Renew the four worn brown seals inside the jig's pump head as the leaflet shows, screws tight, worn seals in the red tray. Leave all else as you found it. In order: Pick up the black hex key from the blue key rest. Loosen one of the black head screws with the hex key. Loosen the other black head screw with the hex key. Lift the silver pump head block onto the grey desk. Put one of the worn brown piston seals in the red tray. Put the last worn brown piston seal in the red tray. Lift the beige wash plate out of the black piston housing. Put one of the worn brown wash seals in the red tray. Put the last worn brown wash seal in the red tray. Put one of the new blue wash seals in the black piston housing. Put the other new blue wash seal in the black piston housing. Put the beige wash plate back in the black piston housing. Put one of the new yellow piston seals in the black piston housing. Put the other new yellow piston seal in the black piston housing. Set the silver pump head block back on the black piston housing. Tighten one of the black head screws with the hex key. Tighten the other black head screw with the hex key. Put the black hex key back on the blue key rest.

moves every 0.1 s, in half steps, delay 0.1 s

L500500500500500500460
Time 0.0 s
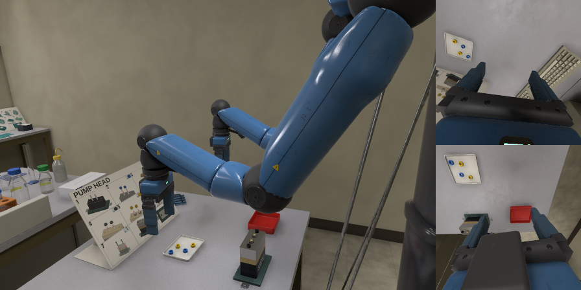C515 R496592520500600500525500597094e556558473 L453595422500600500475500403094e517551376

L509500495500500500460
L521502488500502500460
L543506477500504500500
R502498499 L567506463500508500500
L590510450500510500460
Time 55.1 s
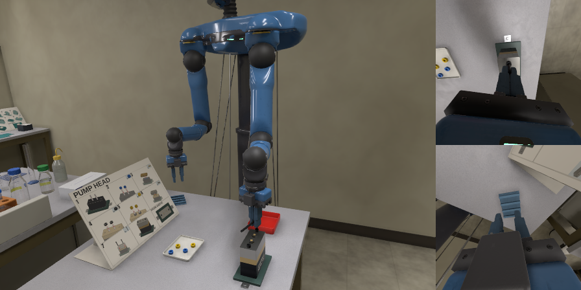C515 R440629580500600500404500473028e471576654 L521624463499600499562500421006e538574542

L499498508495616514500
L501498507500616513500
L503500508503614513500
L504502505505614514500
L504502505507616512500
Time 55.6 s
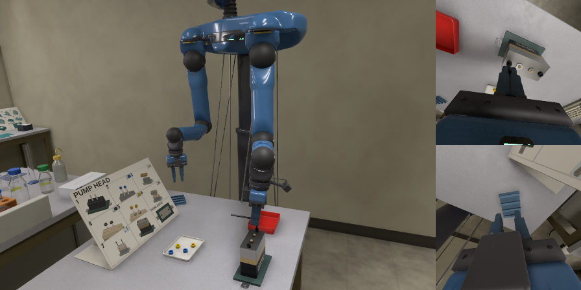C515 R440629580500600500404500473028e471576654 L521624465487599507458500409006e539573539

L504502505506590508500
L504504502501542502500
L501508502488510491500
L498508504472502481500
L498508504471500479500
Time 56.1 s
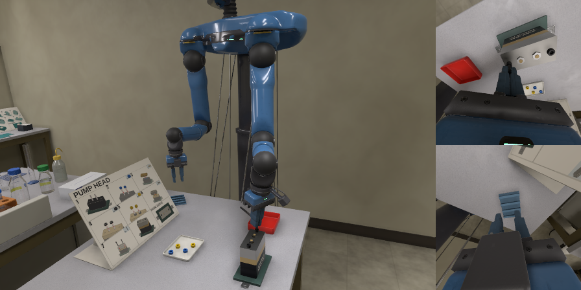C515 R440629580500600500404500473028e471576654 L521625466493599510418500442006e538574540

L498504501485500491500
L500502500
hold
hold
L499500498500454500500
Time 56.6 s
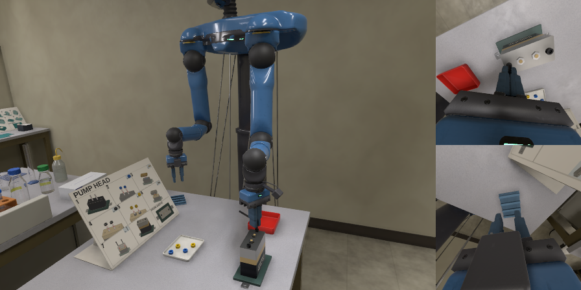C515 R440629580500600500404500473028e471576654 L521626466500600500418500443006e538574544

L496500495499408498500
L497500492500394500500
L497500492500394500500
L499500493500392500500
L501500492500392500500
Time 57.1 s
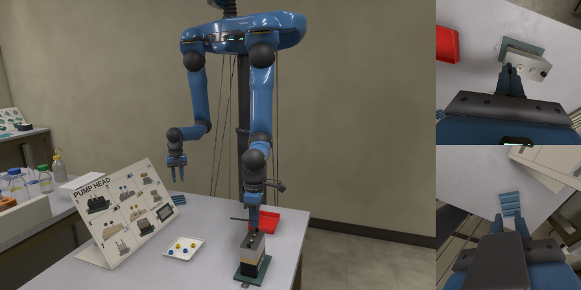C515 R440629580500600500404500473028e471576654 L520626464500600500489500401006e537574542

L504500492500392500500
L504500492500392500500
L505500494500394500500
L506500495500394500500
L508500497499392498500
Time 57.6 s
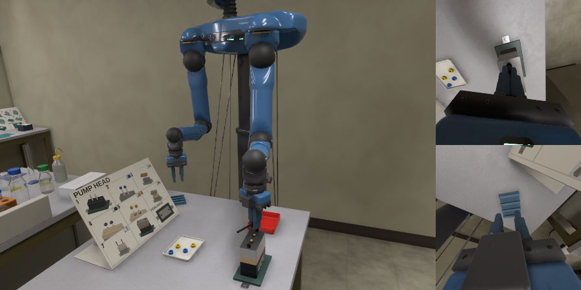C515 R440629580500600500404500473028e471576654 L521626462500600500579500439006e537573540

L509500498499392498500
L509500498500394500500
L508500501500392500500
L510500503500392500500
L508500504500394500500
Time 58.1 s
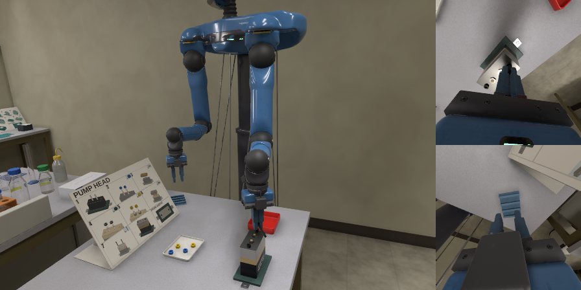C515 R440629580500600500404500473028e471576654 L523626462500600500593500536006e538574541

L506500505502394499500
L505500506502392499500
L505500506499392498500
L503500508499396498500
L501500507500412500500
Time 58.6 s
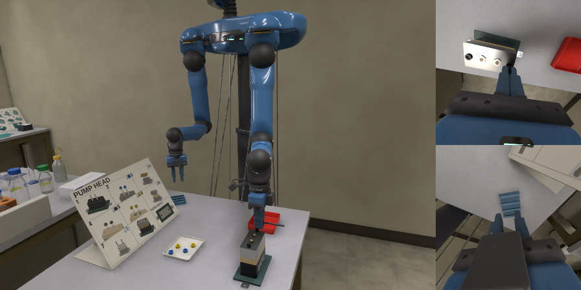C515 R440629580500600500404500473028e471576654 L525626464500600500518500598006e538574542

L499500506500432500500
L500500503500462500500
hold
L500500500500498500500
hold
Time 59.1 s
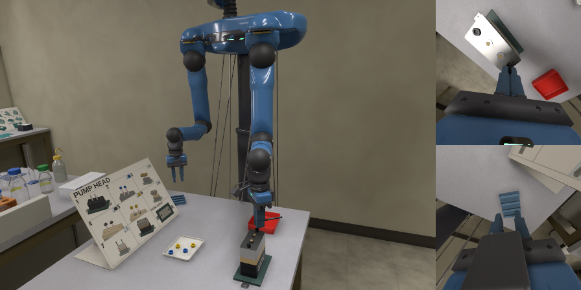C515 R440629580500600500404500473028e471576654 L524626465500600500477500597006e538574543

hold
L500498500500504500500
L500496500500506500500
L500486500
L500474500500504500500
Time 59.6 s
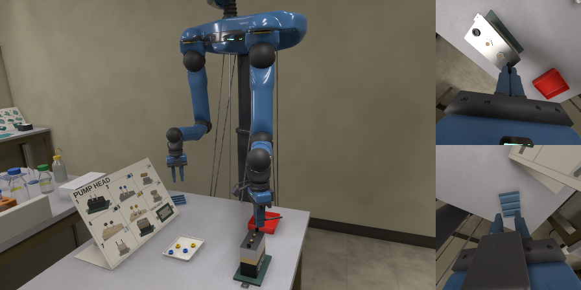C515 R440629580500600500404500473028e471576654 L524624465500600500479500598006e538574543

L500462497501518502500
L496458495502536503500
L494466492504560505500
L491482489504582505500
L492492486505594506500
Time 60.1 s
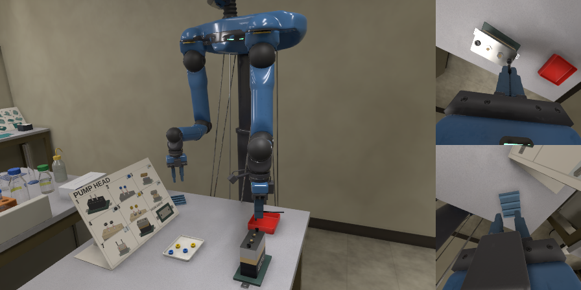C515 R440629580500600500404500473028e471576654 L523616463497600502523498597006e538573538

L492500486505600506500
L492502486505600506500
L493502488505600506500
L493502488505602506500
L493502488505602506500
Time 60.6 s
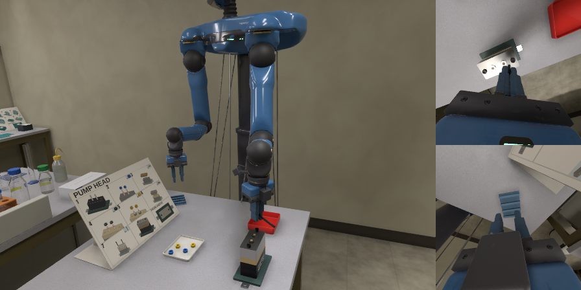C515 R440629580500600500404500473028e471576654 L521616459498599510593498537006e536570531

L493502488506602508500
L493502485505602509500
L493502485503600510500
L493502485503600513500
L492502486502602516500
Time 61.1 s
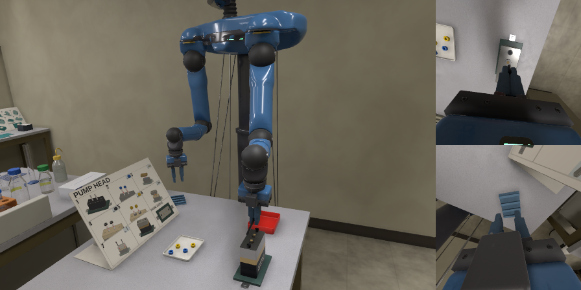C515 R440629580500600500404500473028e471576654 L519617455501599515583508445006e534567524

L491502485502600519500
L492502486502600522500
L492502486502600522500
L490502487503598523500
L489502486503598523500
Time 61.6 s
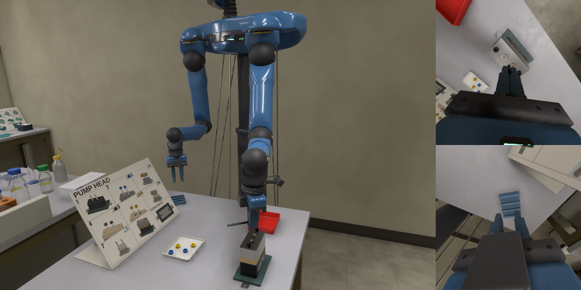C515 R440629580500600500404500473028e471576654 L517618451497598518501518402006e533564519

L491500485501600524500
L492500486504600525500
L493502488504598525500
L493502488503598523500
L493502488502592522500
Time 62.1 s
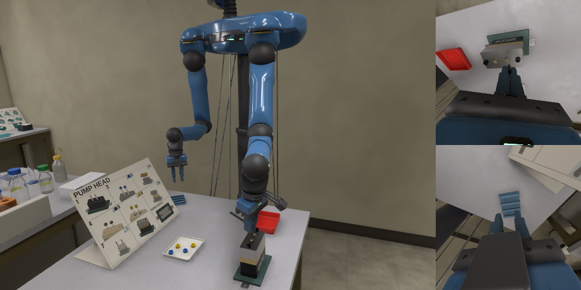C515 R440629580500600500404500473028e471576654 L515619447495597526418511444006e532558511

L493500491503580520500
L495500494502558516500
L498500494500536510500
L499500498501518504500
L500498500
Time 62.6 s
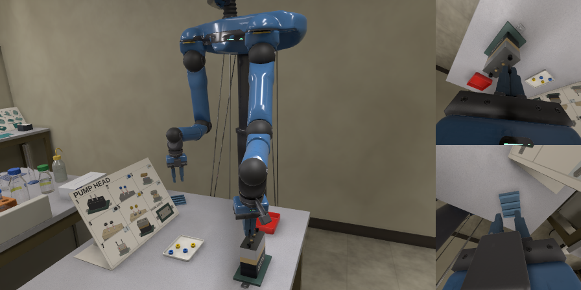C515 R440629580500600500404500473028e471576654 L513619445496596529401500488006e531555506

hold
hold
L500508500
L501518502
L501522502
L500522500
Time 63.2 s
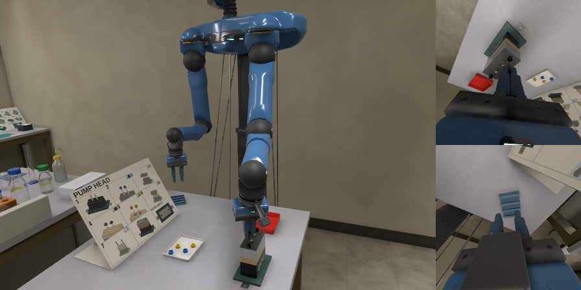C515 R440629580500600500404500473028e471576654 L514622445496596529401500489006e531554506

L499514498
L500508500
L500506500
L500506500
hold
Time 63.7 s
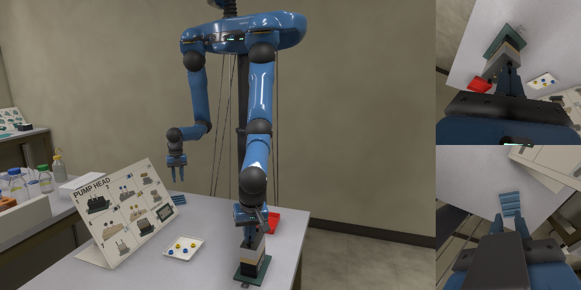C515 R440629580500600500404500473028e471576654 L513625445496596529401500489006e531553505

L500502500497500500500
L500502500493500498500
L501502502489500499500
L502504503479500499500
L501504504472500496500
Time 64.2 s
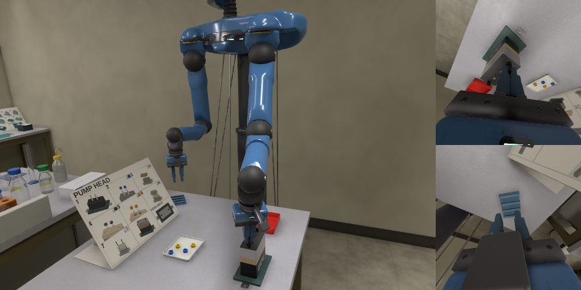C515 R440629580500600500404500473028e471576654 L513626445497597523401500489006e531559512

L501506504469500496500
L501506504472500496500
L500504503483500498500
L501502502494500499500
hold
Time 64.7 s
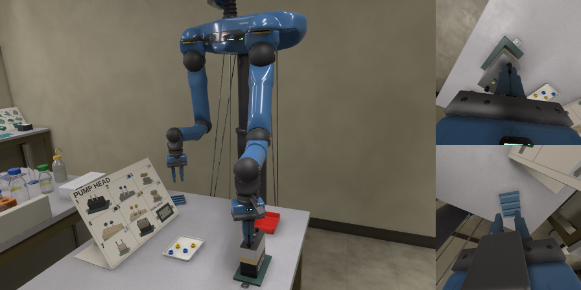C515 R440629580500600500404500473028e471576654 L513627446500600500401500489006e532567524

hold
L497500500500450500500
L493500498500402500500
L495498496500386500500
L495498494500384500500
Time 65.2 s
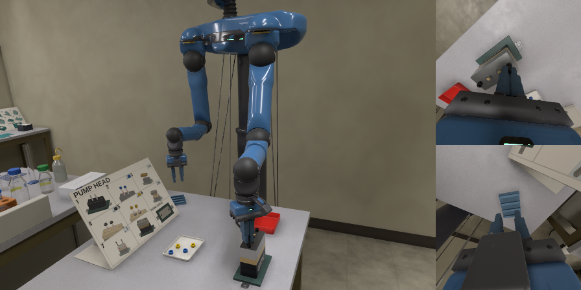C515 R440629580500600500404500473028e471576654 L512627446500600499417500445006e532566524

L497498492502382499500
L497498492500384500500
L499498493500384500500
L501498492500384500500
L504498492500384500500
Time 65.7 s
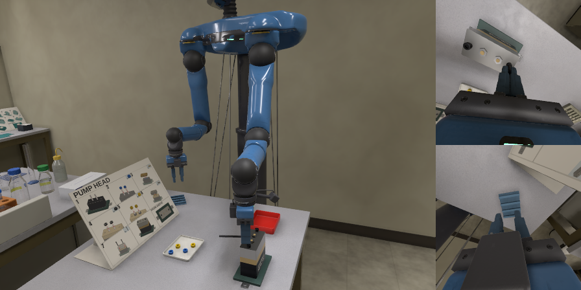C515 R440629580500600500404500473028e471576654 L511627444500600500512500401006e531565521

L505500494500384500500
L506500495500384500500
L509500495499384498500
L509500498502384499500
L510500500500384500500
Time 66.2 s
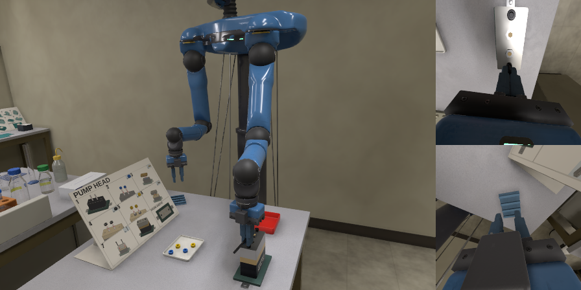C515 R440629580500600500404500473028e471576654 L513627442500600500594500466006e531564519

L508498501500384500500
L510498503500384500500
L509498505502384499500
L508498507502384499500
L506498508500384500500
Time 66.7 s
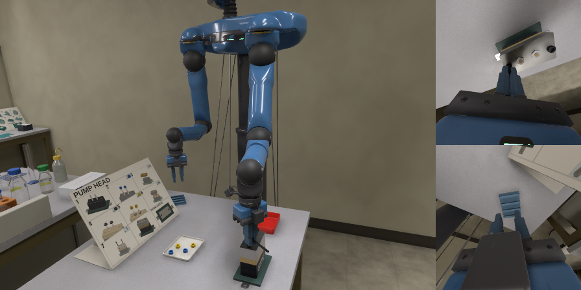C515 R440629580500600500404500473028e471576654 L515627442500600500572500569006e532565520

L505498509500384500500
L502498509500384500500
L500498510502384499500
L499498508502384499500
L497498510500384500500
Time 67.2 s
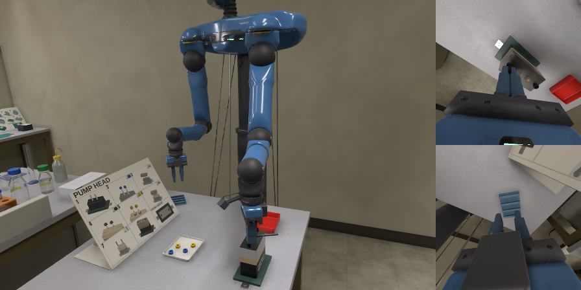C515 R440629580500600500404500473028e471576654 L516627445500600500471500596006e533566523

L496498508500384500500
L495498506500392500500
L497490502500432500500
L498484501500484500500
L504486499500546500500
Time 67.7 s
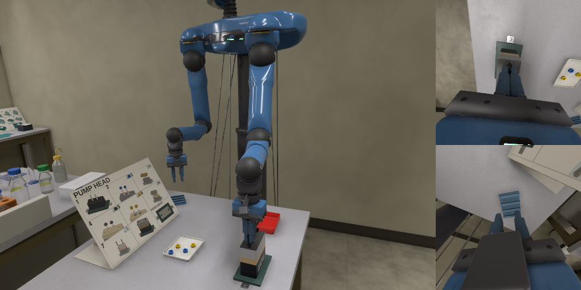C515 R440629580500600500404500473028e471576654 L514625446500600500409500542006e533567524

L506494498500594500500
L505500494500612500500
L504500492500614500500
L503500490500614500500
L501498492500616500500
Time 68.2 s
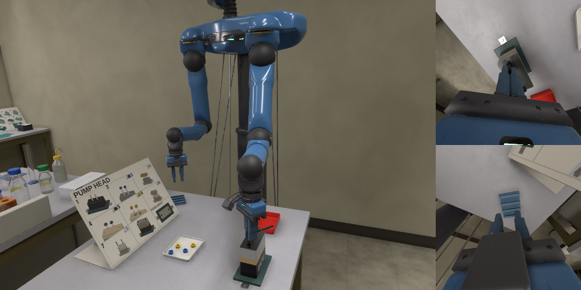C515 R440629580500600500404500473028e471576654 L516624445500600500476500597006e533566522

L499498493500616500500
L498500494500616500500
L495500494500616500500
L494498495500616500500
L494498495500616500500
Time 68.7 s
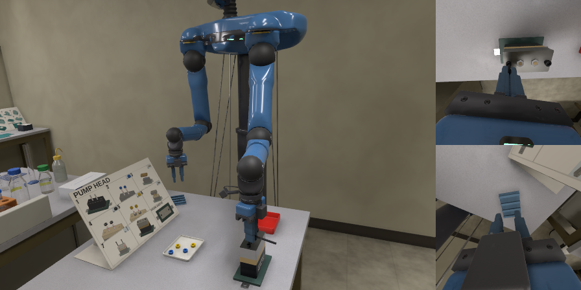C515 R440629580500600500404500473028e471576654 L515624442500600500576500565006e532565520

L492500496500616500500
L492500499500616500500
L491498502500614500500
L492498503500616500500
L494498505498616501500
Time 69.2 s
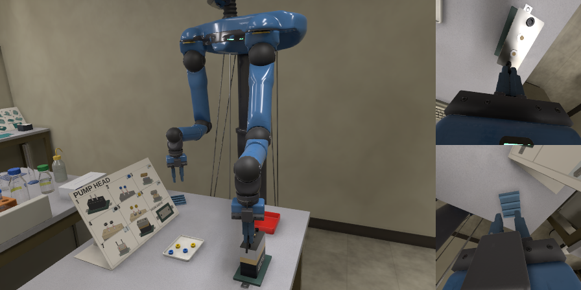C515 R440629580500600500404500473028e471576654 L513624442500600500593500462006e531564520

L495500506496616505500
L496500508495616509500
L499498508494616512500
L499498508498614514500
L502500506501614514500
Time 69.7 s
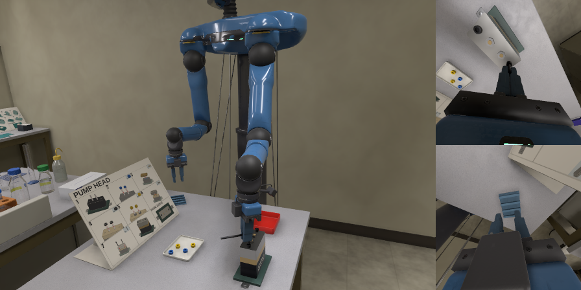C515 R440629580500600500404500473028e471576654 L512624444493600499518500402006e533566522

L505500506504616515500
L505502506507616512500
L505502504507608509500
L504502502504568505500
L501504502496524498500
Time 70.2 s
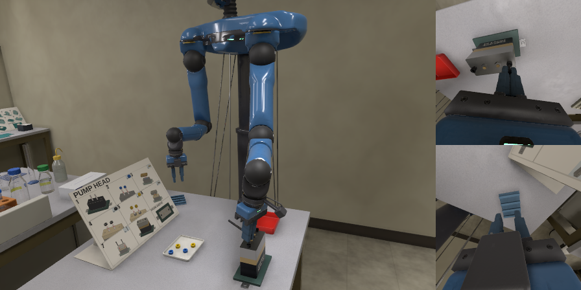C515 R440629580500600500404500473028e471576654 L513625445488598516419500442006e533561514

L498508504479504486500
L498510504468500479500
L498506504476498486500
hold
hold
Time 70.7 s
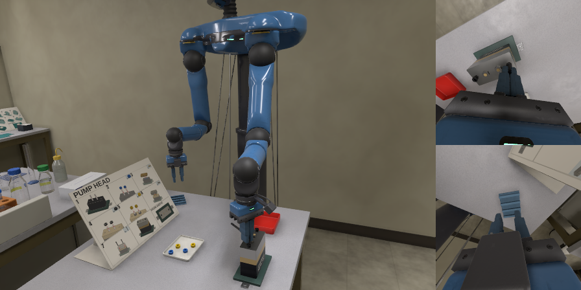C515 R440629580500600500404500473028e471576654 L512626446500600499416500445006e532567524

L499500498503452500500
L496498495500402500500
L495498494500386500500
L497498492500386500500
L499498493500384500500
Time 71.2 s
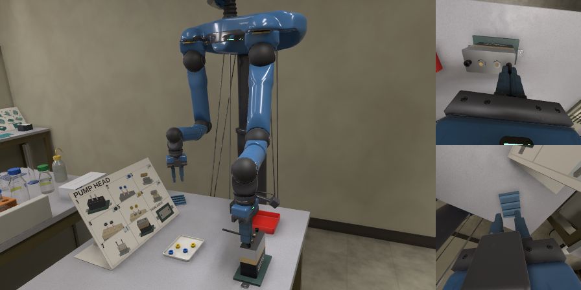C515 R440629580500600500404500473028e471576654 L511627445500600500470500405006e531565522

L501498492500384500500
L504498492500384500500
L505498494500384500500
L506498495500384500500
L508498497500384500500
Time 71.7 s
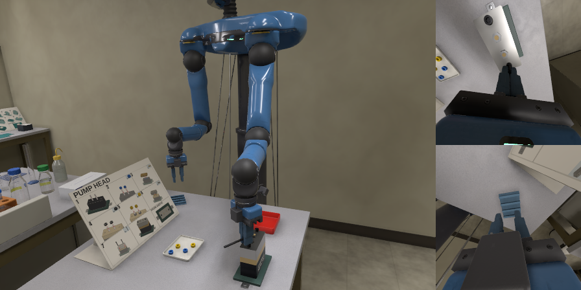C515 R440629580500600500404500473028e471576654 L512626442500600500572500431006e531564520

L509498498500384500500
L510498500500384500500
L508498501500386497500
L510498503500386497500
L509498505500384500500
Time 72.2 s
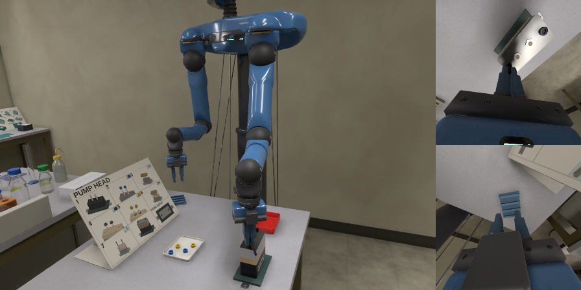C515 R440629580500600500404500473028e471576654 L514626442500600500595500532006e532564520

L508498507500384500500
L506498508500386500500
L505498509500384500500
L503498510500384500500
L500498510502384499500
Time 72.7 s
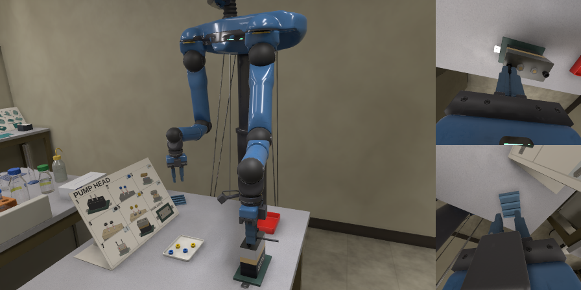C515 R440629580500600500404500473028e471576654 L516626443499600500524500597006e533566522

L499498508502384499500
L497498510500384500500
L496498508500384500500
L495498506500392500500
L496490505500434500500
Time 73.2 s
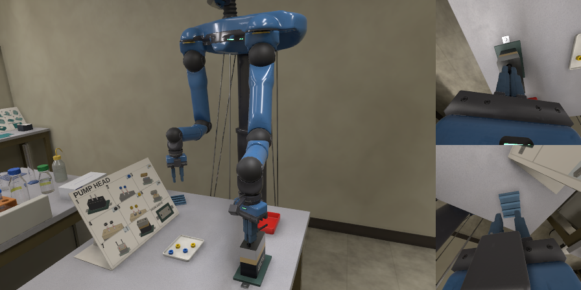C515 R440629580500600500404500473028e471576654 L515626446500600500418500557006e533567524

L500484503500486500500
L504486499502546499500
L506494495500592500500
L505500494500612500500
L504500492500614500500
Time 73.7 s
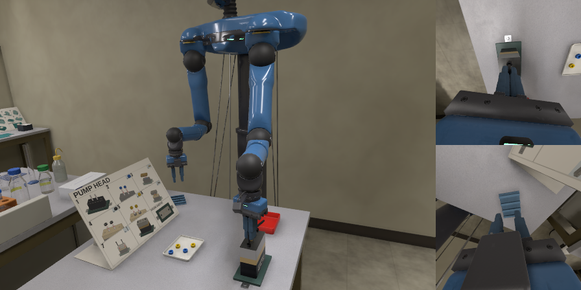C515 R440629580500600500404500473028e471576654 L515624446500600500429500571006e533567524

L503498490500614500500
L501498492500616500500
L498498491500616500500
L497500492500616500500
L495500494500616500500
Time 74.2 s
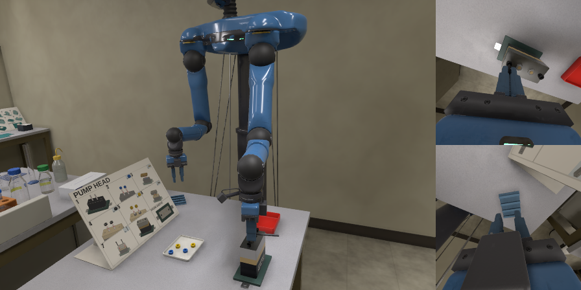C515 R440629580500600500404500473028e471576654 L515624443500600500541500591006e533565521

L494500495500616500500
L492498496500616500500
L493498498500616500500
L492498499500616500500
L491500502500616500500
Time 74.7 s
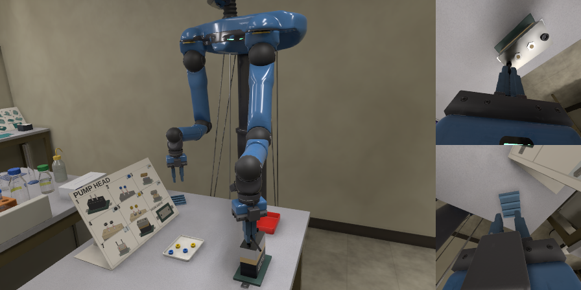C515 R440629580500600500404500473028e471576654 L514624442500600500600500505006e532564520

L492500503500614500500
L494500505500616500500
L495498506496616505500
L496498508495616509500
L499498508494616512500
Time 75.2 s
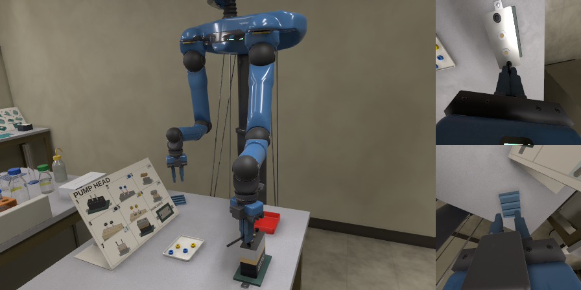C515 R440629580500600500404500473028e471576654 L512624443497600499550501413006e532566522

L499500508498614514500
L501500507501614514500
L505500506504616515500
L505502506507616512500
L505500504507608509500
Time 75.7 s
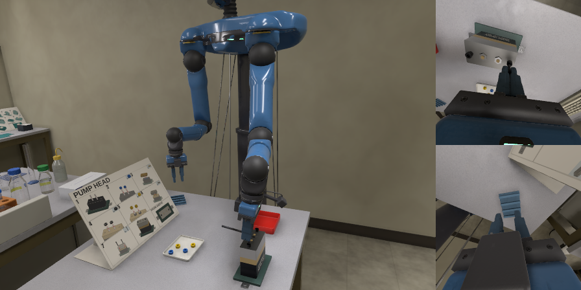C515 R440629580500600500404500473028e471576654 L512624445487599509445500416006e534563517

L504502502504568505500
L501506502496524498500
L500510503479504486500
L499508506468500479500
L498506504476498486500
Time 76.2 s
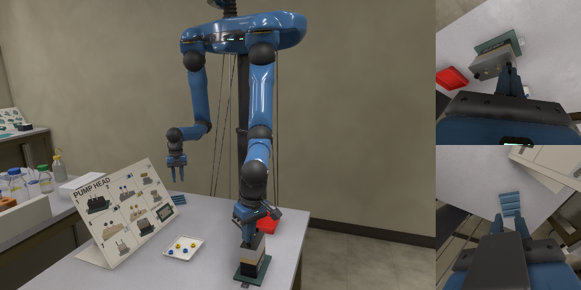C515 R440629580500600500404500473028e471576654 L512626446496600507416500446006e532565522

hold
hold
L499500498501452502500
L496498495500402500500
L495498494500384500500
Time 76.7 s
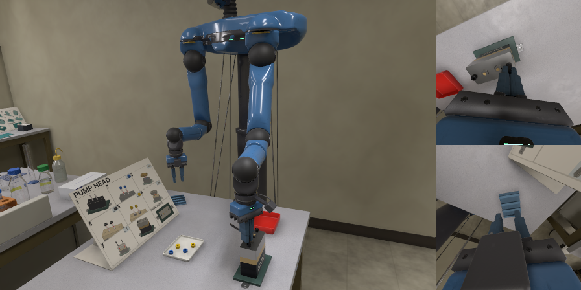C515 R440629580500600500404500473028e471576654 L512626445500600500433500426006e531566523

L497498492500384500500
L499498493500384500500
L501498492500384500500
L502498493500384500500
L505498494500386500500
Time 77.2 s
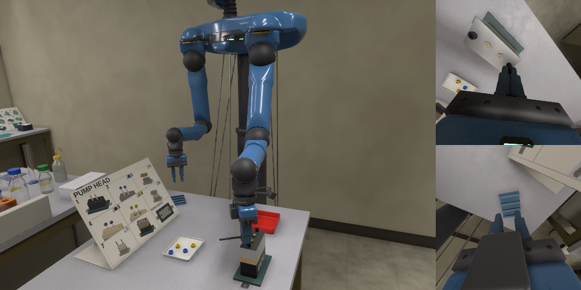C515 R440629580500600500404500473028e471576654 L511626443500600500536500407006e531565521

L506498495500386500500
L508498497500384500500
L509498498500384500500
L509498498500384500500
L508498501500384500500
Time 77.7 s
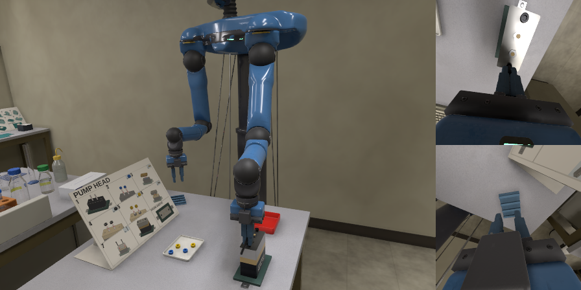C515 R440629580500600500404500473028e471576654 L513626442500600500598500478006e532564520

L510498503500384500500
L508498504500384500500
L508498507502384499500
L506498508502386499500
L505498509500386500500
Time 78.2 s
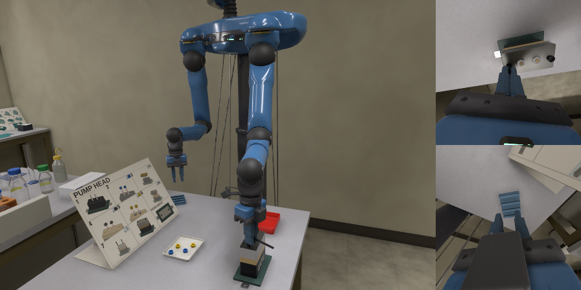C515 R440629580500600500404500473028e471576654 L515626443500600500563500578006e532565521

L503498510499384498500
L500498510499384498500
L499498508500384500500
L497498510501384502500
L496498508500384500500
